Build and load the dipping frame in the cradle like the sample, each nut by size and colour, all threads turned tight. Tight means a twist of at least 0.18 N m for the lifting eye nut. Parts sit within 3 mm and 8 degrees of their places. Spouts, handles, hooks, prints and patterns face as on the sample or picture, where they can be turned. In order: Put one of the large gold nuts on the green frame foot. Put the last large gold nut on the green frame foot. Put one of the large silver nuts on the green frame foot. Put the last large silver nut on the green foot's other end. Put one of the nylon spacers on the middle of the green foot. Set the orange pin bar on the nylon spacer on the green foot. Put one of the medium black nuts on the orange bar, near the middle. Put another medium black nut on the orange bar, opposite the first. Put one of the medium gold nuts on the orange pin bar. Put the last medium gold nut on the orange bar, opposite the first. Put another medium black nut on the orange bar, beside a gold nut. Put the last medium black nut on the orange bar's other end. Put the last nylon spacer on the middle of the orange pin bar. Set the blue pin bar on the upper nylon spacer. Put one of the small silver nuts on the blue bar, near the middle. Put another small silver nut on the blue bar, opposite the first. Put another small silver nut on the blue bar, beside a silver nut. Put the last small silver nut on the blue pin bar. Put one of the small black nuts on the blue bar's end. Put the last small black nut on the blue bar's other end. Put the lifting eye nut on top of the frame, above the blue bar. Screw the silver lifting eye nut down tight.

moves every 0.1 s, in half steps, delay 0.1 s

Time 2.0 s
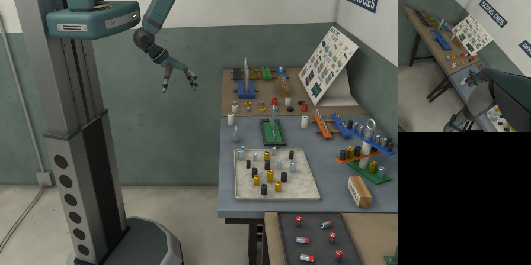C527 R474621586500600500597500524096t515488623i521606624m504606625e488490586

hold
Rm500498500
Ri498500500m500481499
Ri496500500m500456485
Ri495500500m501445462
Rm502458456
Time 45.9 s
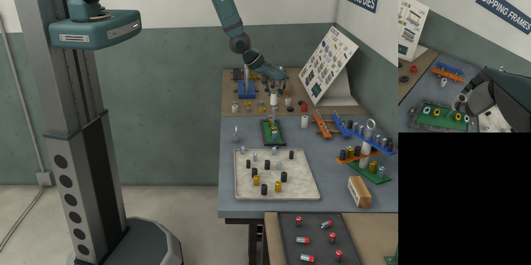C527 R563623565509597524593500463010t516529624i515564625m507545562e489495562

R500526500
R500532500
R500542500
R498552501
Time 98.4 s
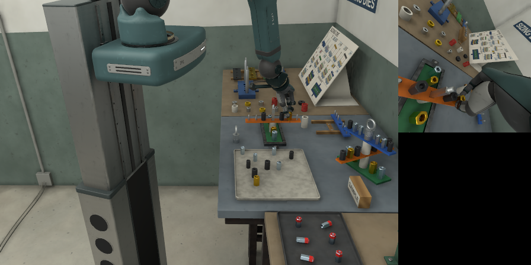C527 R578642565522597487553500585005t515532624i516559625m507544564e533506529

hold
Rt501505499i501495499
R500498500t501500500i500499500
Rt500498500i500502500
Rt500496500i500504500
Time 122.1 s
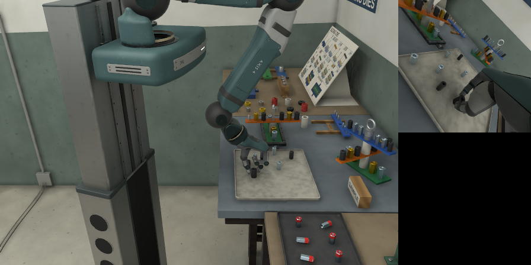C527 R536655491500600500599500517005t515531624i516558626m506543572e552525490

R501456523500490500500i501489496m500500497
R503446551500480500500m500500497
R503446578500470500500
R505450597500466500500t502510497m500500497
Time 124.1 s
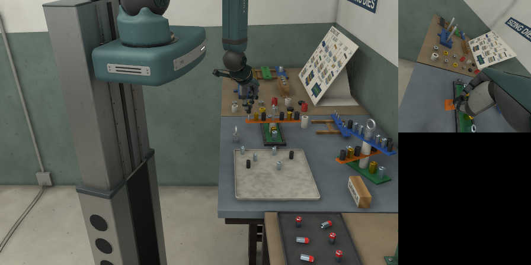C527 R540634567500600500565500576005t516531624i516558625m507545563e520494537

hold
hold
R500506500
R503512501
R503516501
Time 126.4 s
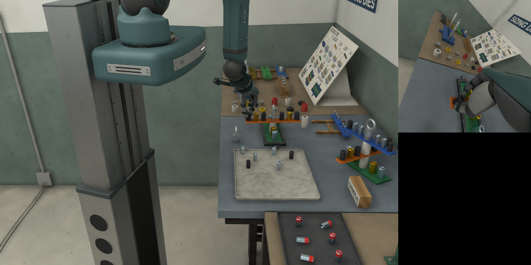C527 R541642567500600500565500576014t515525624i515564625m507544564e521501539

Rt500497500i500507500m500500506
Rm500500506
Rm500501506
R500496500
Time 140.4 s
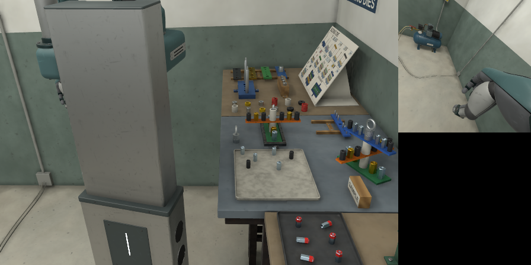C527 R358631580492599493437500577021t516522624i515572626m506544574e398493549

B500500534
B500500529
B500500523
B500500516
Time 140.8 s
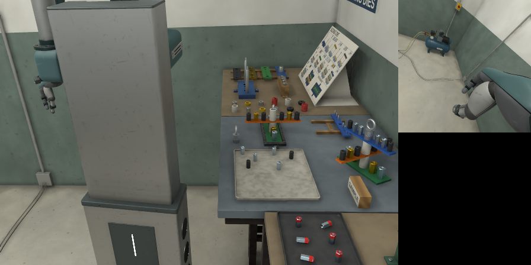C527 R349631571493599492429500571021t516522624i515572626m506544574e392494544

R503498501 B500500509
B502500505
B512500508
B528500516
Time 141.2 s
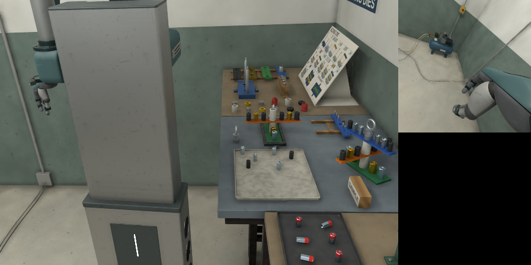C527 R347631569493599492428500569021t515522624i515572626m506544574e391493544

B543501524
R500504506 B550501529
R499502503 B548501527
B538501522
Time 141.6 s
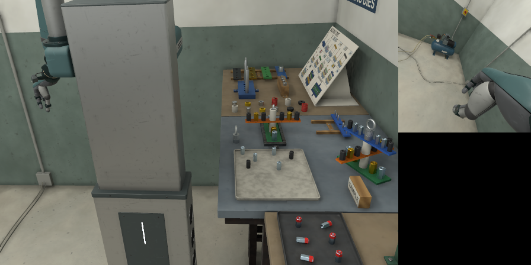C527 R343631579493599492423500564021t515522624i515572626m506544574e388493558

B521500513
hold
hold
hold
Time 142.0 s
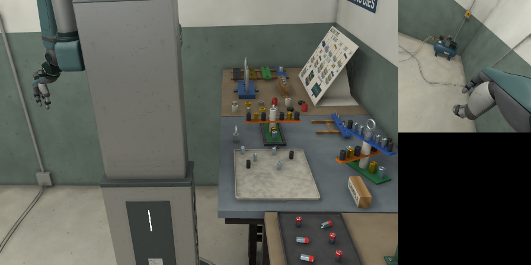C527 R340631583494599492421500561021t516522624i515572626m506544574e387493561

hold
hold
hold
hold
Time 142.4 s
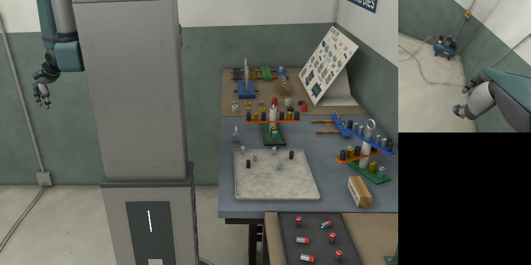C527 R341631583494599492421500562021t515522624i515572626m506544574e387493561

R526500522500508500500t500499500
R553500546500516500500
R580500554498522501500
R598500547499524503500
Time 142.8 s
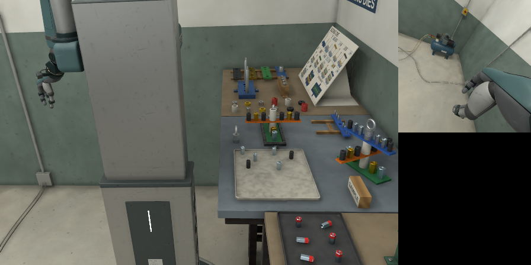C527 R347631588493599492426500567021t515522624i515572626m506544574e391493567

R611500531501524502500
R617502518501522502500
R620504508498524501500
R621504501498524501500
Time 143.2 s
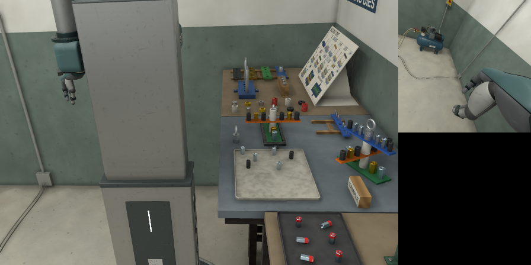C527 R369631593490599493438499578021t515521624i515572626m506544574e399491576

R622504498498526501500
R621504497498528501500
R621504497499530503500
R620504497501532502500
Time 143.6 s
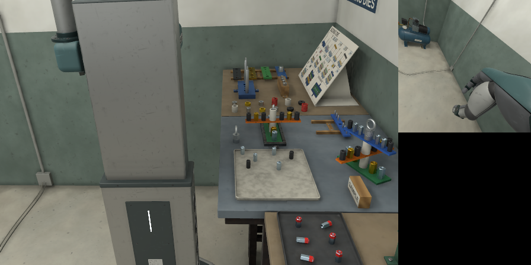C527 R394632593487599493454500589021t515521624i515572626m506544574e409494586

R621504497500534500500
R620504497500536500500
R617504496500538500500
R613504498500538500500
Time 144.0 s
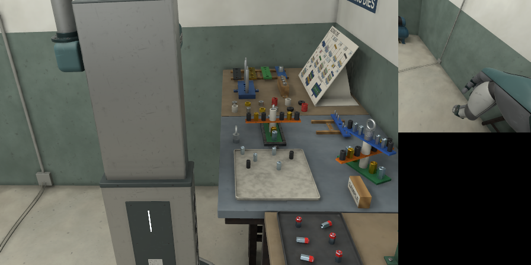C527 R417632592484599497477500597021t515521624i515572626m506544574e424500597

R607502498500538500500
R602502496501540502500
R599502495501540502500
R597504495500540500500
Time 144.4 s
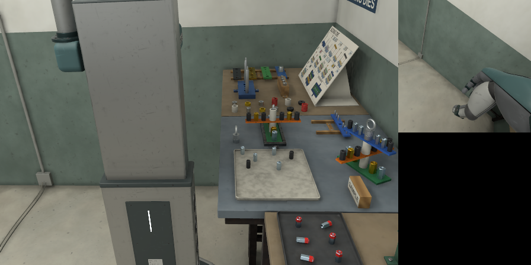C527 R436633591483599501501500600021t515521624i515572626m506544574e439504603

R594504497500538500500
R591502496500538500500
R593502495501540502500
R593502495501540502500
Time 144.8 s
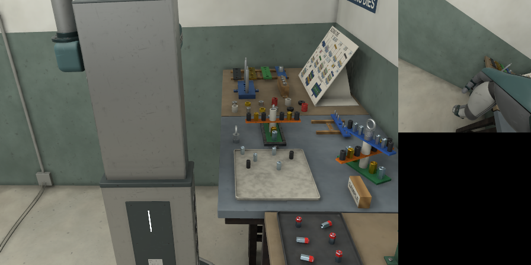C527 R455633590483598505529500596021t515521624i515572626m506544574e461507605

R593502495502538499500
R595502494502538499500
R597504494500538500500
R601502494501540502500
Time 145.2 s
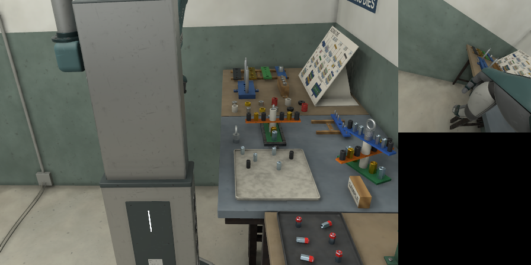C527 R475634590484598512557499582021t515521624i515572626m506544574e488507599

R605502492501540502500
R609502493502538499500
R615502492502538499500
R617502492502536499500
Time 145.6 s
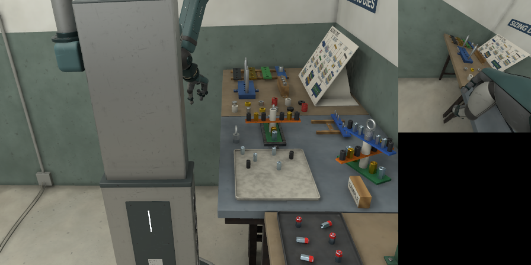C527 R497635589487598516577499564021t515521624i515572626m506544574e507503588

R619502491501534502500
R619502491500532500500
R622502492502530499500
R620502493502528499500
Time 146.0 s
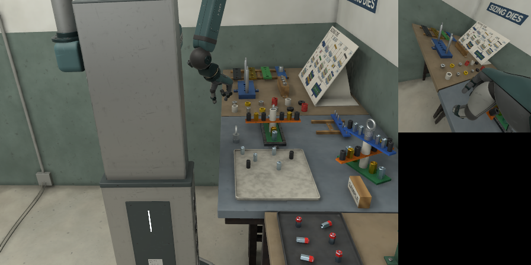C527 R521635588490597520590500543021t515521624i515572626m506544574e519499575

R619504491502526499500
R619502491502522499500
R619502491502520499500
R619502491502520499500
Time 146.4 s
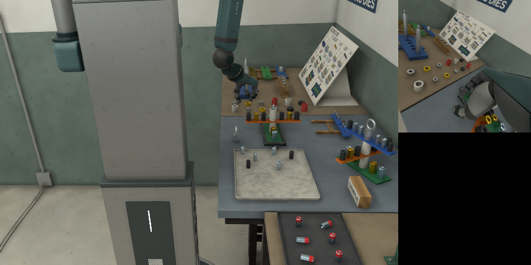C527 R542636587493597523596500529021t515521624i515572626m506544574e524498567

R617502490503518501500
R617502492502518499500
R617502492502516499500
R619504491502514499500
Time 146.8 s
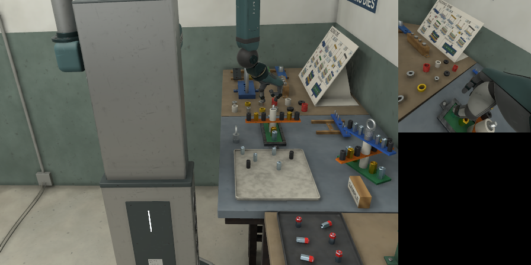C527 R569637586497597526599500514021t515521624i515572626m506544574e531500558

R619502491502514499500
R617502492502514499500
R617502490502512499500
R608504489502512499500
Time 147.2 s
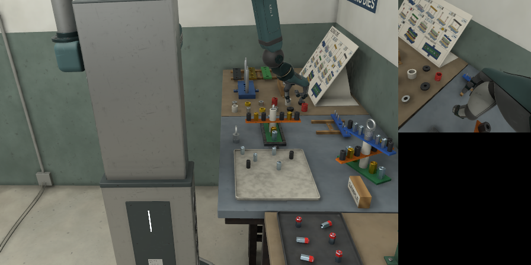C527 R593637585499596527600500505021t515521624i515572626m506544574e535507553

R570504491
R528502495
hold
hold
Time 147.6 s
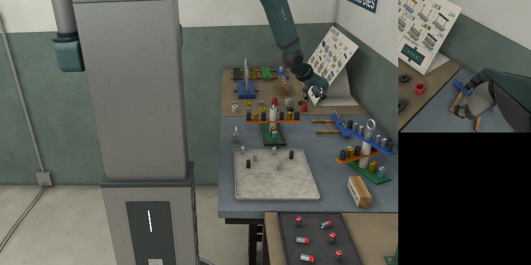C527 R606638584500596528600500500021t515521624i515572626m506544574e536512551

R499500498
hold
R524506495502504499500
R565516485502508499500
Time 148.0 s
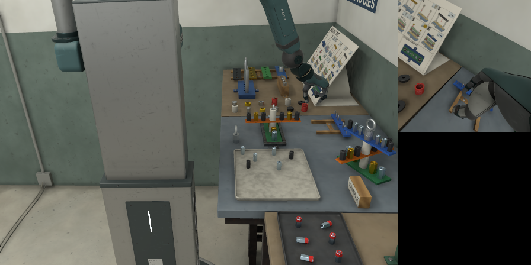C527 R606638584500596528600500500021t515521624i515572626m506544574e536513550

R591534470503512501500
R592550455503514501500
R572556449502514499500
R550550452501510497500
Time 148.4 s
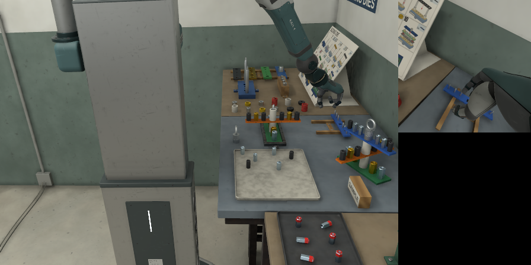C527 R623646578502596529600501492021t515521624i515572626m506544574e538531545

R533536463501508497500
R519524477
R510512487
hold
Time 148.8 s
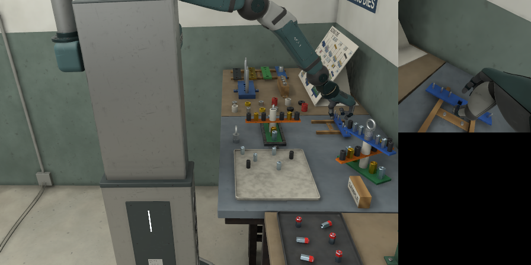C527 R629652572504596529599500487021t515521624i515572626m506544574e538541541

R500500496500500500500
hold
hold
hold
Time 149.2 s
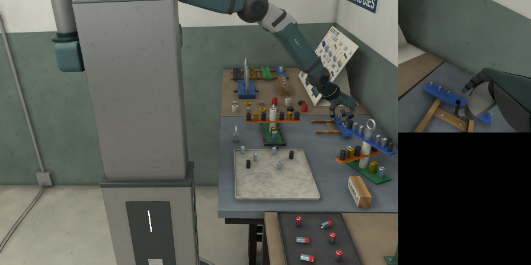C527 R629653571504596529599500487021t515521624i515572626m506544574e538541541

R500516500
R500530500
R500532500
R500520500
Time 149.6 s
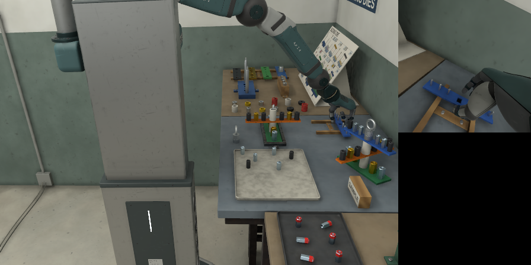C527 R629657571504596529599500487021t515521624i515572626m506544574e536547541

R498510501
R500504500
hold
hold
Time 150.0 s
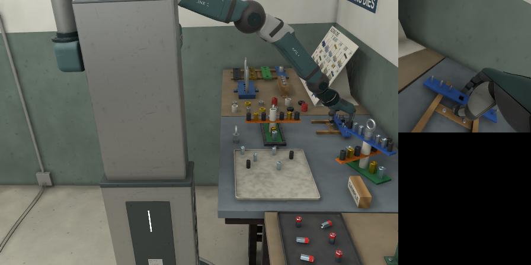C527 R629658571504596529599500487021t515521624i515572626m506544574e536549541

Rt500504500i500494499
R500498500
Rt500504500i500494500
Rt500504500i500496500
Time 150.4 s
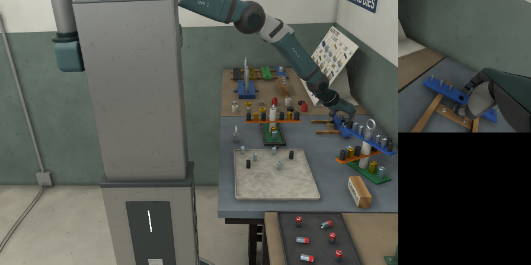C527 R629659571504596529599500487016t516525624i515568625m506544574e536549541

Ri500501500
Rt500503500i500502500
Rt500499500i500499500
Rt500506499i501491499m500500499
Rt501512497i502484496m500500497
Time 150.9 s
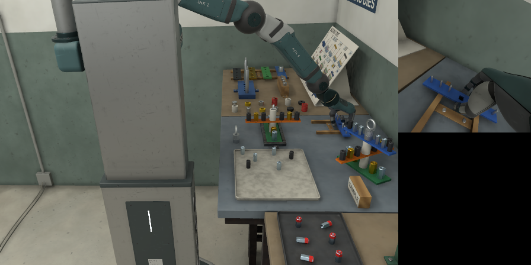C527 R629659571504596529599500487013t516527624i515567626m506544575e536549541

Rt501517495i502481494
R498498501i502483494m500500497
R496482500t501518495i502483495m500500497
R491464499m500500497
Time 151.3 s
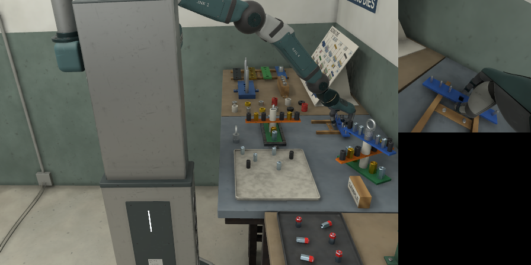C527 R629659571504596529599500487010t515529624i515564625m506544572e536549541

R471448499m500500497
R445442496i503482494m500500497
R424436494
R413436492500498500500m500500497
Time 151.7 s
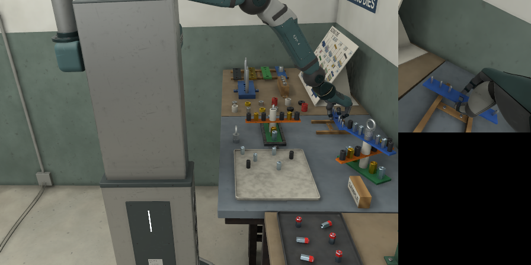C527 R622648570504595530599500487010t515529624i515564626m506544567e539525542

R406436492
R403436494501498502500m500500497
R403436494501498502500
R401440495501496502500
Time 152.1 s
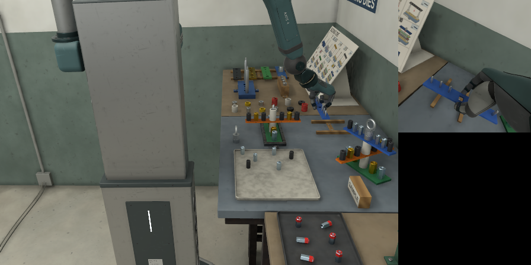C527 R605637569504595530599499488010t515529624i515564626m506544565e538508543

R399446495
R395454495501496502500
R392474494501496502500
R392496494501494502500
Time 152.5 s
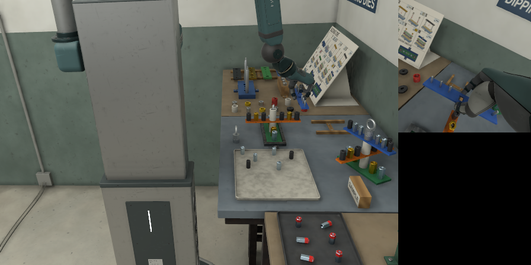C527 R582625567504595531600499491010t515529624i515564626m506544564e532490544

R408514496
R432520497501496502500
R457518500
R477510501
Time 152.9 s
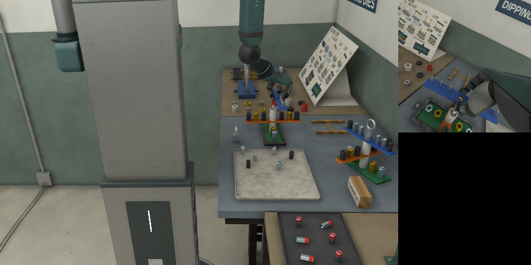C527 R565628565502595531600500493010t515529624i515564626m506544564e532491547

R489504500
hold
R498498501
hold
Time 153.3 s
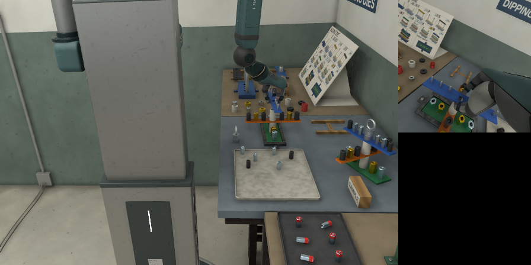C527 R563629565502595531600500494010t515529624i515564626m506544564e532492547

hold
hold
R500508500502502499500
R499516498504504499500
R499520498
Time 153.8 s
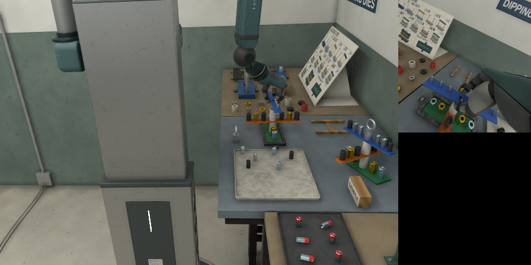C527 R563630565502595532600500493010t515529624i515564626m506544564e533494547

R500518500
R500516500
R500516500
R500514500
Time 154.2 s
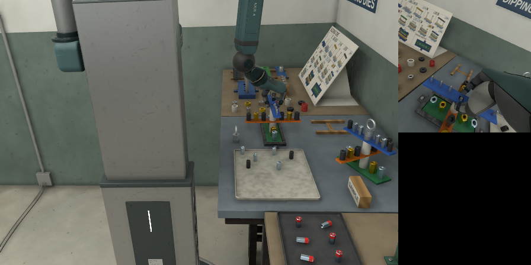C527 R563633565503594533600500492010t515529624i515564626m506544564e534497548

R502512499
hold
hold
hold
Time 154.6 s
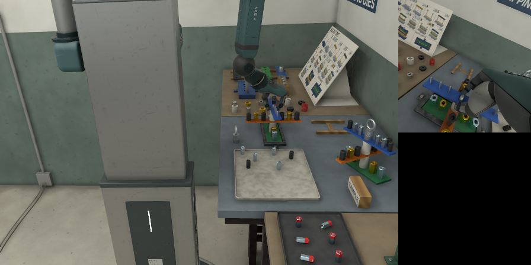C527 R563636565503594533600500492010t515529624i515564625m506544564e534499548

R498500501t501509498i501491498
Rt501500500i500499500
R497490499t500499500i500501500
R497476497t500499500
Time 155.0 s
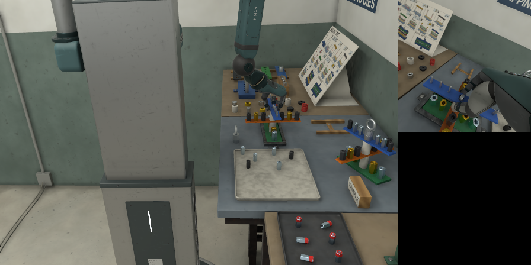C527 R563635565503594533600500492013t515527624i515566626m506544564e534499548

R488460487496496500500
R473450470488490496500i500501500m500500501
R456448451481486495500i500501500m500499505
R446454440476482494500m500499504
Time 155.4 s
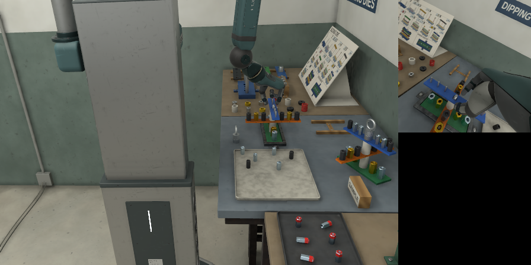C527 R558626559503597526600497498013t515527624i515566626m506544565e532489544

R443470439474480495500m500498505
R444488441474480495500i500499500m500500506
R447510444473480496500
R452528446473478496500
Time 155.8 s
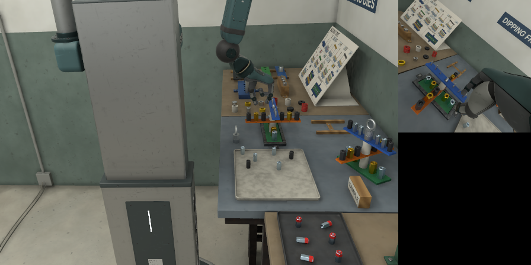C527 R546623546505600508599494513012t515527624i515566626m506543572e532486538

R454548450473478496500m500501502
R455564451473478496500
R456576451473478498500
R458582454475480497500
